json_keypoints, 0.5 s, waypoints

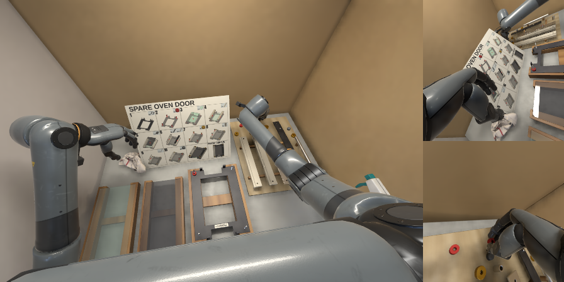R 669 -331 25, 0 0 -100, 70 -71 0, 10, tips 16 32 123, 25 59 125, 6 59 125, -13 41 60. L 450 241 207, 0 -1 -100, -70 71 -1, 45, tips 17 -16 124, 26 -78 124, 6 -78 124, -15 -78 121. Base. Camera 122 -10 675, 57 -8 -82, -14 -99 0
{"right": {"points": [669.2, -330.9, 144.7, 658.3, -320.3, 24.7, 679.7, -341.8, 24.7], "thumb": [16.1, 32.2, 123.4], "index": [24.6, 59.0, 124.7], "middle": [5.6, 59.3, 124.7], "ring": [-13.3, 41.0, 59.5]}, "left": {"points": [449.2, 241.6, 326.5, 426.7, 264.0, 206.3, 472.6, 217.8, 206.7], "thumb": [16.8, -16.0, 123.7], "index": [26.4, -77.7, 124.5], "middle": [5.6, -77.7, 124.3], "ring": [-15.3, -77.7, 120.9]}, "base": [0.0, 0.0, 0.000]}

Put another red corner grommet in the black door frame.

{"right": {"points": [612.4, -291.2, 217.2, 604.2, -285.5, 97.2, 620.6, -296.9, 97.2], "thumb": [16.8, 39.0, 121.8], "index": [24.6, 56.2, 123.6], "middle": [5.6, 55.9, 123.5], "ring": [-13.3, 42.0, 58.6]}, "left": {"points": [448.9, 241.6, 326.7, 426.5, 264.1, 206.4, 472.3, 217.9, 206.9], "middle": [5.6, -77.4, 124.2], "ring": [-14.9, -77.7, 120.8]}, "base": [0.1, 0.0, 0.000]}
